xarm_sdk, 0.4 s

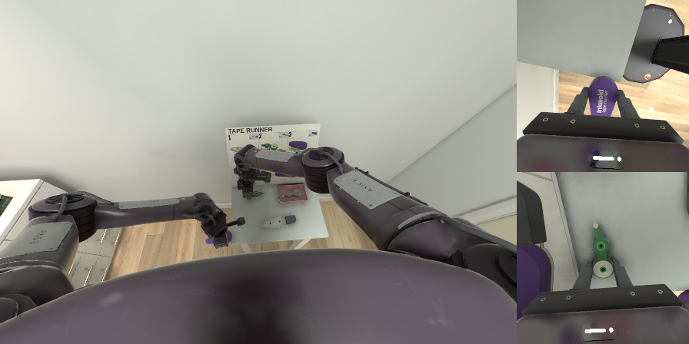R 494 5 17, 0 0 -100, -100 3 0, 37. L 302 123 14, 0 0 -100, -100 -9 0, 52. Base. Head -6 57. Camera 126 -5 790, 53 -6 -84, -10 -99 0
right.set_servo_cartesian([494.2, 4.8, 17.4, -179.9, 0.1, -91.5])
right.set_gripper_position(287)
left.set_servo_cartesian([301.6, 122.5, 14.4, -180.0, 0.0, -84.7])
left.set_gripper_position(399)
base.move(0.0, 0.0, 0.0)
head.move(-5.8, 57.3)

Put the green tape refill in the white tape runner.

right.set_servo_cartesian([494.4, 3.4, 46.9, -180.1, 0.2, -93.3])
right.set_gripper_position(226)
left.set_servo_cartesian([301.7, 122.4, 14.5, -180.0, 0.0, -84.7])
left.set_gripper_position(297)
